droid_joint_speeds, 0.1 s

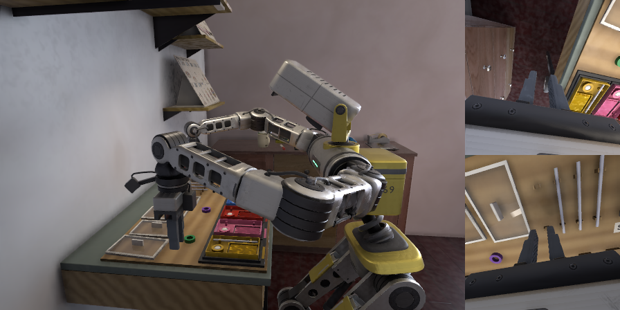R joints 113 37 -120 67 -67 83 29, 552 -284 84, 0 0 -100, -7 -100 0, 18. L joints 107 56 -91 88 -81 103 29, 469 323 142, 0 0 -100, -7 -100 0, 22. Torso joints 276. Base. Camera 296 911 479, 8 -97 -24, -100 -8 -2

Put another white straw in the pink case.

[-0.22, -0.05, 0.03, -0.66, -0.01, 0.06, -0.55, 0.84, 0.00, 0.00, 0.00, 0.00, 0.00, 0.00, 0.00, 0.80, 0.000, 0.000, 0.000, 0.00]
